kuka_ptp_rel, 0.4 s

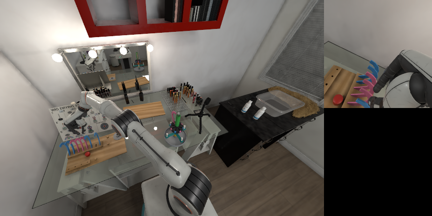R joints -31 66 38 21 75 -89, 648 539 191, -16 7 -99, 6 100 6, 1, tips 22 50 176, 22 83 178, 8 62 106, -14 57 94, -30 55 84. Torso joints 558. Base. Camera 20 131 873, 68 -25 -69, -34 -94 0

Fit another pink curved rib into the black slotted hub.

PTP_REL {A1 -0.92, A2 4.47, A3 -7.63, A4 -1.61, A5 2.04, A6 2.65}
GRIP(1.4)
